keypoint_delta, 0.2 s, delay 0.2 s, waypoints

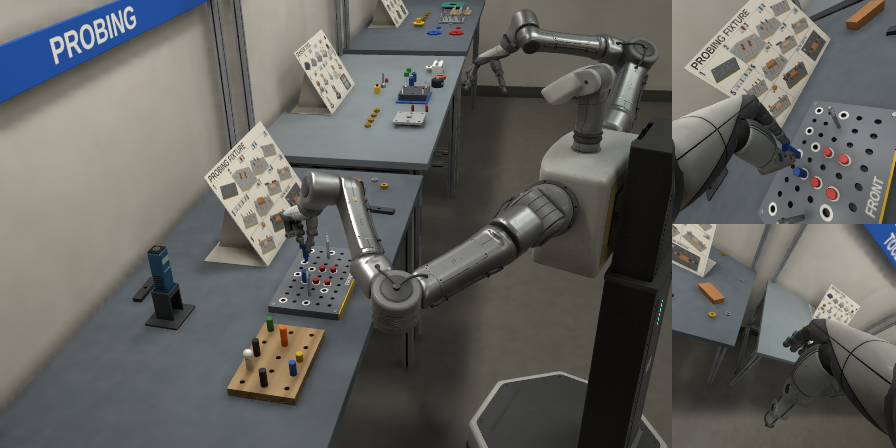R 446 702 2125, 0 100 0, -82 0 58, 104, tips 9 -10 133, 25 112 135, 7 113 135, -11 113 131. L -129 886 1496, 0 100 -1, 63 -1 -77, 4, tips 16 -36 134, 17 -63 136, 7 -48 68, -11 -46 60. Base. Camera 1000, -3 48 87, 100 5 0

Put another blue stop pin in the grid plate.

R500500500500500500500500500 L511539529494500505500500498t501490497i501509497m500500500r500501501 B499500500
